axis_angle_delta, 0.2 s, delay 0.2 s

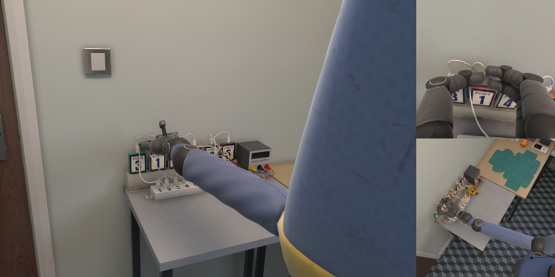R 1057 -386 174, 91 -35 -22, -33 -94 10, 1, tips 0 -13 158, 15 8 159, -15 14 161. Base. Camera 48 349 602, 67 -67 -31, -70 -72 4

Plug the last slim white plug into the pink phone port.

position: 0.0 0.1 -0.1; gripper: 0.0; thumb: 0.0 0.9 -0.5; index: 0.0 -0.4 -0.2; middle: 0.0 -1.0 -0.5
